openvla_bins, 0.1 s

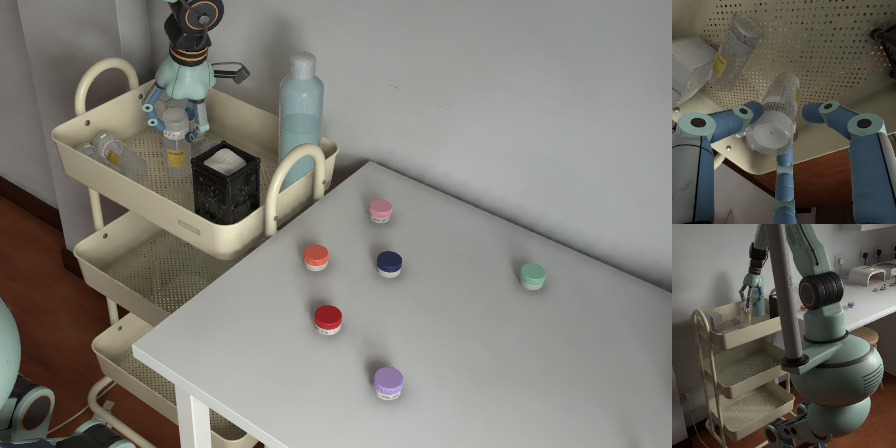R -265 -170 1342, -22 63 74, -32 67 -67, 45, tips 0 -31 147, 24 14 146, -28 17 146. Base. Camera 821, 6 -78 -62

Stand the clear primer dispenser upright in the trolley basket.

127 117 129 130 110 104 50 128 128 128 128 128 128 128 128 128 128 128 128
